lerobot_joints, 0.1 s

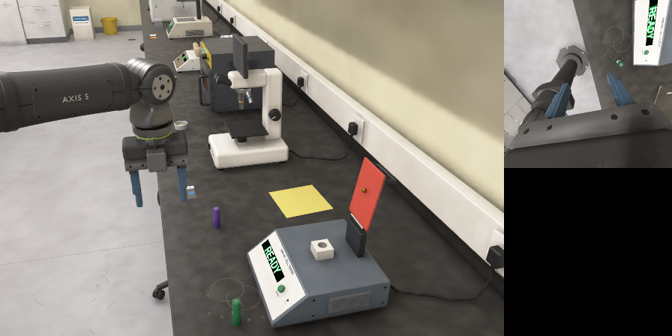R joints 55 2 95 0 83 -55, 241 -309 289, 1 1 -100, 0 -100 -1, 70. Camera -505 -314 734, 86 -20 -47, -23 -97 -1
{"j1.pos": 54.7, "j2.pos": 2.3, "j3.pos": 94.7, "j4.pos": 0.5, "j5.pos": 83.0, "j6.pos": -54.8, "grip.pos": 64}

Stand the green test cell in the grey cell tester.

{"j1.pos": 59.2, "j2.pos": 5.6, "j3.pos": 96.7, "j4.pos": -0.2, "j5.pos": 77.7, "j6.pos": -59.2, "grip.pos": 57}
